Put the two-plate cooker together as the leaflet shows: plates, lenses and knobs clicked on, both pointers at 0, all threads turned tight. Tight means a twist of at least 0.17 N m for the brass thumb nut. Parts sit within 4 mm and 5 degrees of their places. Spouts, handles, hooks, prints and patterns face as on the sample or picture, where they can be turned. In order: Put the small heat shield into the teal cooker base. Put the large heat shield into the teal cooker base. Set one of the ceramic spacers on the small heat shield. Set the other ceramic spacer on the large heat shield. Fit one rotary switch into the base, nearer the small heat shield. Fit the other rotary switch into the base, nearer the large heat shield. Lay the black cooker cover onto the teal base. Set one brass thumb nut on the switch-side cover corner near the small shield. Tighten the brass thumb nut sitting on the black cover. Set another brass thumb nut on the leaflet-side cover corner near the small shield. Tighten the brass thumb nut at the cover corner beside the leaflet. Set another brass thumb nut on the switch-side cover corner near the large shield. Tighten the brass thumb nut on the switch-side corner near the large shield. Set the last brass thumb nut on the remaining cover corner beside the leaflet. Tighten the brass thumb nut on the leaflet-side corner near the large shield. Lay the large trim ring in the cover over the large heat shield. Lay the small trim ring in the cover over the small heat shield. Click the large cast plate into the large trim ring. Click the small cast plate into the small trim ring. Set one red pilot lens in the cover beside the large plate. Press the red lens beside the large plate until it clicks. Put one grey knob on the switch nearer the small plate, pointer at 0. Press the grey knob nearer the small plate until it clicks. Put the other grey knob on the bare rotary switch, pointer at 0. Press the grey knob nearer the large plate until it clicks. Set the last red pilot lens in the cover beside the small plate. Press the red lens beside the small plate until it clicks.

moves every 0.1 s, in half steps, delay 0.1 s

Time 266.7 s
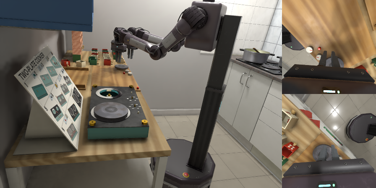C524 R489605667500600500588500453015e576566647 L467604626500600500412500547015e536567570

hold
hold
hold
R487506508503500507500 L498504513501500504500
R473512517507500515500 L495508527503500506500
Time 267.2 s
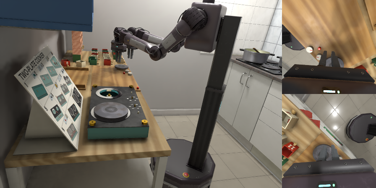C524 R488605667500600500588500453015e576567647 L467604626500600500412499547015e536568570

R473516517506500511500 L494514542506500509500
R482520512503500506500 L493516550506500511500
R493512505 L495518538503500507500
L498518521
hold
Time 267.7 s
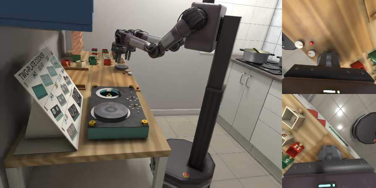C524 R482610670493600504588508453015e575565648 L465609637493600504412492547015e534564572

hold
L504500497
hold
hold
L502498500
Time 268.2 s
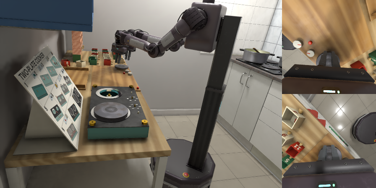C524 R483610670493600504588508453015e575566648 L465610638493600504412492547015e534564572

R500506500 L502506500
R496520499 L500518502
R494534499 L498532502
R492542501 L496540503
R494542501 L498540502
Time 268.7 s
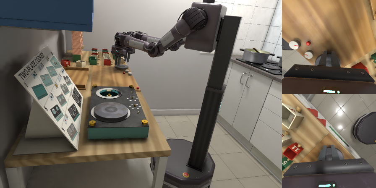C524 R481615670493600504588508453015e574565649 L464615638493600504412492547015e533564572

R500534498 L500532500
R501520496 L504518501
R500508490 L507506507
R498498488 L510500510
R498496488 L510498510
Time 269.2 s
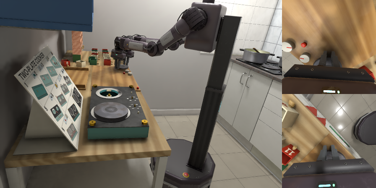C524 R480622669493600504588508453014e573563648 L464622640493600504412492547015e532563573

R495496487500500502500 L510498510
hold
hold
R495498485 L510498512
R495498483 L513498516
R492492481 L514492518
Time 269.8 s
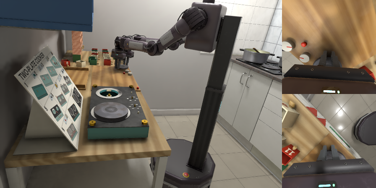C524 R480622669493600505588508453015e573563649 L464622640492600502412492547015e532562573

R492482479 L514484520
R492466477 L514468520
R494448477 L514448520
R496434476 L516432519
R496422476 L516420521
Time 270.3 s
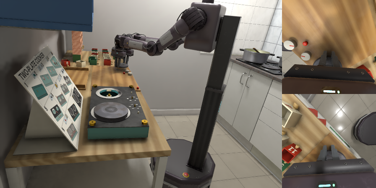C524 R479618670494600506588508453014e573563649 L464618640492600501412493546015e532562573

R494422477 L514422522
R492434477 L512434522
R492456477 L514454520
R492474477 L514474520
hold
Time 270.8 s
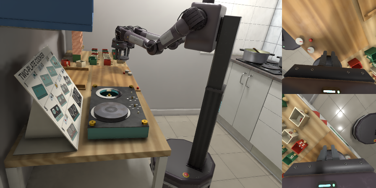C524 R480603669494600506588508453014e572562649 L464602640492600501412492547015e532561575

hold
hold
B499501503
B498505511
B496511523
B493516535
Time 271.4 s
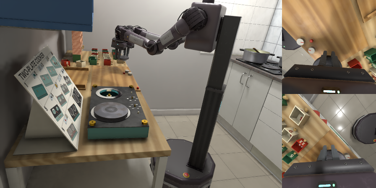C524 R479602667494600506588508454014e571562648 L464602637492600500411493545015e532561573

B490521546
B489525556
B487529564
L512490520508502500500 B485531569
B484532573
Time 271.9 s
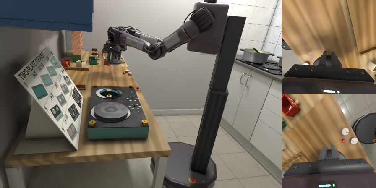C524 R464602626493600505596508471014e558562625 L455602594492600499404493528015e534561544

L510488522 B484533575
B484533575
B485532573
B486530569
B487528562
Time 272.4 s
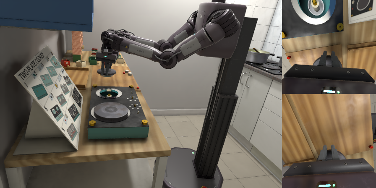C524 R457602561492600503600508500014e548562586 L457602527492600497400492500015e548561502

B488525554
B490520545
B493515535
B496510523
B498505511
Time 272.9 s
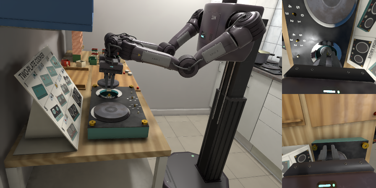C524 R464602516491600502598508519014e548562559 L471602483493600496402492481015e564561476

hold
hold
hold
hold
hold
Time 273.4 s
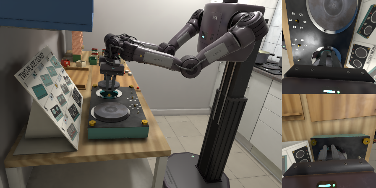C524 R464602513492600501597508521014e548562556 L472602480493600495403492479015e565561474

hold
hold
hold
R510490476 L498492523
R514496467 L503496516
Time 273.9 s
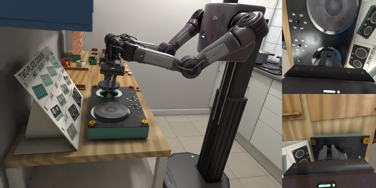C524 R465602512492600501597508521014e548562556 L472602480493600495403492479015e566561474

R517502462 L506502509
R517506462 L504508511
R514504467 L501508516
R511498473
hold
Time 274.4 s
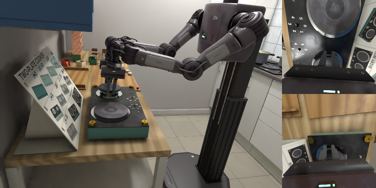C524 R466606509491600501597508521014e549562555 L474605477493600495403492479015e567563473

hold
hold
R510490476 L499490525
R510494476 L499494527
R512496477 L497498527
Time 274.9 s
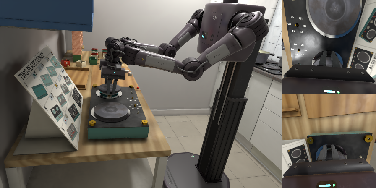C524 R466606509492600501597508521015e549562555 L474606477493600495403492479015e567563473

R512498477 L497500527
R510500478 L497500527
R510502478 L497504527
R510504478 L497504527
R510506478 L497504527
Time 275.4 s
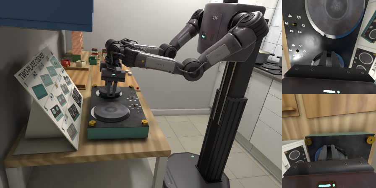C524 R466609510491600501597508521014e549563556 L474609477493600495403492479015e568564472

R510506478 L499506527
hold
hold
R514490477
hold
R514492475 L501494526
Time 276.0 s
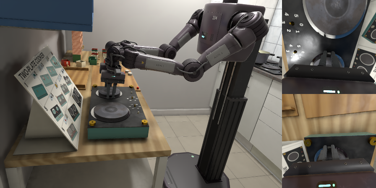C524 R466611510491600501597509521014e550563556 L473611477493600495403492479014e568564472

R515496471 L500498531
R514500467 L498502535
R516504464 L499506537
R516508464 L497510537
R516512464 L497514539
R516514464 L497518539
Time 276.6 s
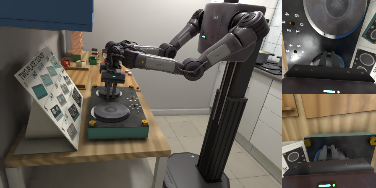C524 R466611510490600502598509520014e549562556 L473611477493600494403491478014e567563472

hold
hold
R516516464
R516518464 L497520537
R518524464 L499526539
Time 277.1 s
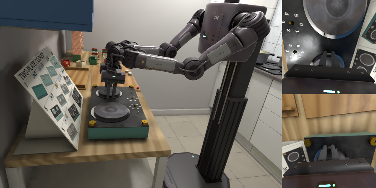C524 R466612510490599502597509520014e549562556 L473611477492600494403491478014e567563472

R518526464 L499528539
hold
hold
R514516477 L503516526
R510506490 L505506513
